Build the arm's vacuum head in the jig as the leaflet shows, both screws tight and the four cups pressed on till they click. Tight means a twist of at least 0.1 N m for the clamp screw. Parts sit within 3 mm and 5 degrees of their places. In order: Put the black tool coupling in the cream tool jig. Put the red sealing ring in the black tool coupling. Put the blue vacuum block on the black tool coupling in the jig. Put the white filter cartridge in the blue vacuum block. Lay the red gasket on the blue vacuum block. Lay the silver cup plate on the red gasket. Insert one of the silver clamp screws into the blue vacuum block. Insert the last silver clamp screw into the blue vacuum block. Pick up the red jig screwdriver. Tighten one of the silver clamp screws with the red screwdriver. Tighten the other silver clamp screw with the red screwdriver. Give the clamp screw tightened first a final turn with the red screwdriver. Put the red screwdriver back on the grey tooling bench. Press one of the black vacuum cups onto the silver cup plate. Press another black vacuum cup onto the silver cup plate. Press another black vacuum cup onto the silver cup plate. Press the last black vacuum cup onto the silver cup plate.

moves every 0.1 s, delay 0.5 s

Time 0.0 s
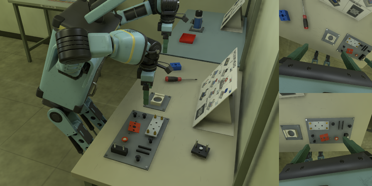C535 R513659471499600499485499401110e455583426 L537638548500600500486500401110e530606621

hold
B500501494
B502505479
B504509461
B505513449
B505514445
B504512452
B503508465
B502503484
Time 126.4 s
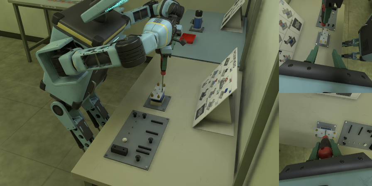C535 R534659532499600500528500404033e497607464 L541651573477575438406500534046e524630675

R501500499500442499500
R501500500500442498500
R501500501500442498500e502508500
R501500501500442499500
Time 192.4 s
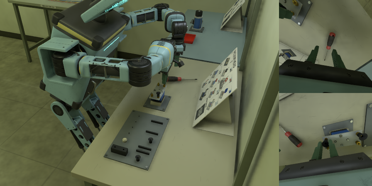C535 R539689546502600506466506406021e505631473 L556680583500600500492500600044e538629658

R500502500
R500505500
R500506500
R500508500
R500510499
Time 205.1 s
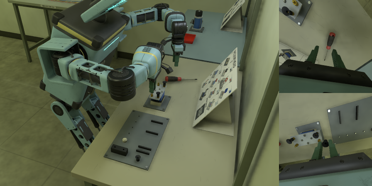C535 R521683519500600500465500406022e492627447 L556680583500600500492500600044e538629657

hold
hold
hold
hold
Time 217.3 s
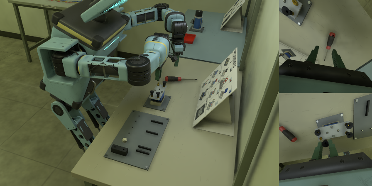C535 R530683547500600500466500406022e505630475 L556681583500600500492500600044e538629657

hold
hold
hold
R500501500
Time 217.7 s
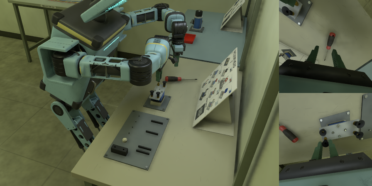C535 R530687549500600500465500406022e505631475 L556680583500600500492500600044e538629657

R500504501
R500506501500501500500e500499501
R500506500500504500500
R500504500500508500500
R500504500500510501500
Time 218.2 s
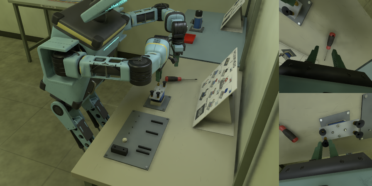C535 R530687549500600500465500406022e505631475 L556681583500600500492500600044e538629658

R500503500500511501500
R500503500500512500500
R500502500500511500500
R500503500
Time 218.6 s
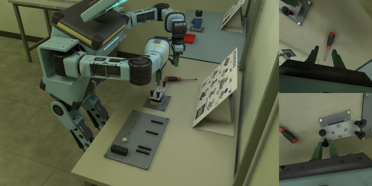C535 R530689549500600500461500408022e505631475 L556680583500600500492500600044e538629658

R500504500500502500500
R500504499
R500504499
hold
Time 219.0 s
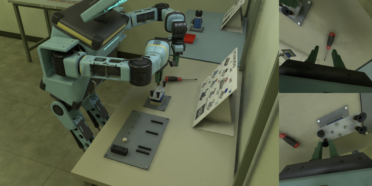C535 R530690549500600500446501416022e505632475 L556681583500600500492500600044e538629657

hold
hold
R501500500500500500500
hold
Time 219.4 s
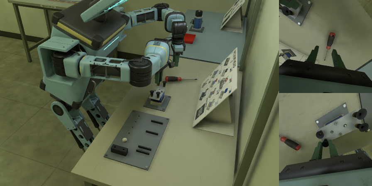C535 R530691549501600501443501418022e505633475 L556680583500600500492500600044e538629658

hold
hold
R500500500500500500515
R500500500500500500510
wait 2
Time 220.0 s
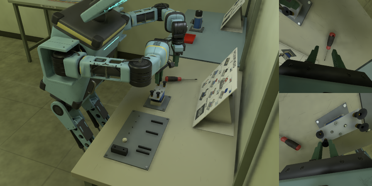C535 R530691549501600501443501418022e505633475 L556681583500600500492500600044e538629657

R500497500
R500488499499500501500
R498482492
R494482477
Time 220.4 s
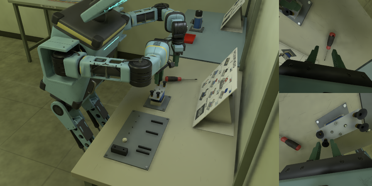C535 R530691549501600501443501418032e505633475 L556681583500600500492500600044e538629657

R491486461
R489492453
R488497451500500500539e478496456
R488499451e475496457
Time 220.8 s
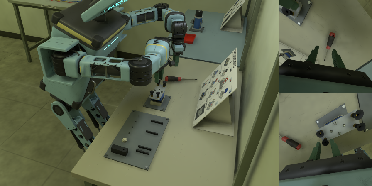C535 R530687548500600500443500418032e505631474 L556681583500600500492500600044e538629658

R488498452
R488499451
R489499451
R488499451499500500500
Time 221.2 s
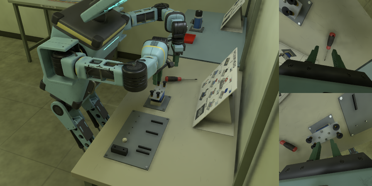C535 R526683529500600500443500418033e498629456 L556681583500600500492500600044e538629658

R488498451e464498468
R488498451e463496472
R489498451
R489498450
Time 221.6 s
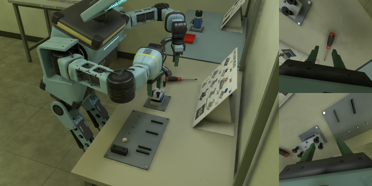C535 R522682507500600501443500418071e485629438 L556681583500600500492500600044e538629658

R488499451499500500500
R489499454
R491499460
R493499470
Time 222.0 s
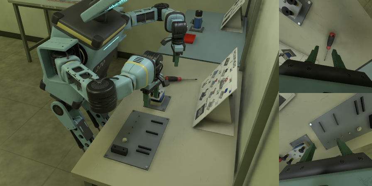C535 R517681486500600500443500418071e468629425 L556680583500600500492500600044e538629658

R496500482
R498500492
hold
hold
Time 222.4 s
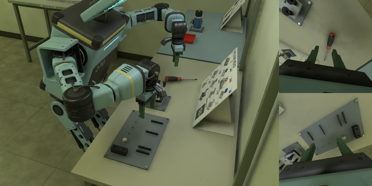C535 R512681466500600500443500418071e452630417 L556680583500600500492500600044e538629658

hold
hold
hold
hold
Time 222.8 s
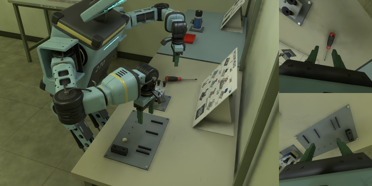C535 R511681461500600500443500418071e449630416 L556681583500600500492500600044e538629658

hold
hold
hold
hold
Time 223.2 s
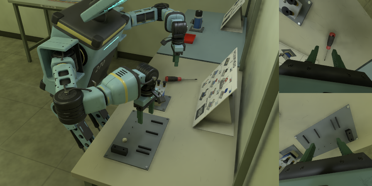C535 R511681461500600500443500418071e449630416 L556681583500600500492500600044e538629658

hold
hold
hold
hold
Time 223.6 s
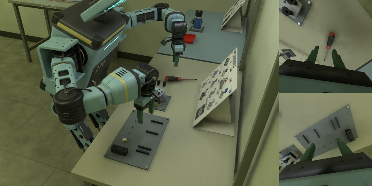C535 R511681461500600500443500418071e449630416 L556681583500600500492500600044e538629658

done
